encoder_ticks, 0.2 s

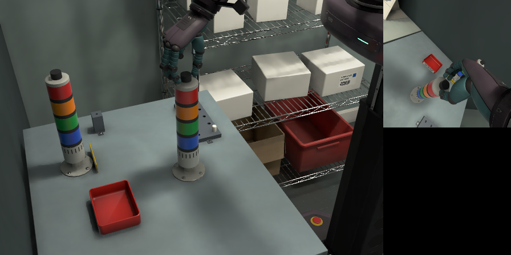R joints -29 57 -60 120 -65 -58 66, 498 -79 303, 0 1 -100, 98 21 0, 34, tips 15 22 124, 23 72 125, 7 71 126, -10 40 66, -22 39 59. Torso joints 946. Base. Camera 803 772 833, -28 -75 -60, -93 36 -2
1721,2694,1367,3411,1312,1390,2799,34,15,22,124,23,72,125,7,71,126,-10,40,66,-22,39,59,946,0,0,2048

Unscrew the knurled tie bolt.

1593,2653,1390,3457,1419,1723,3103,35,15,22,124,24,72,126,7,71,126,-10,40,66,-22,39,59,947,0,0,2048
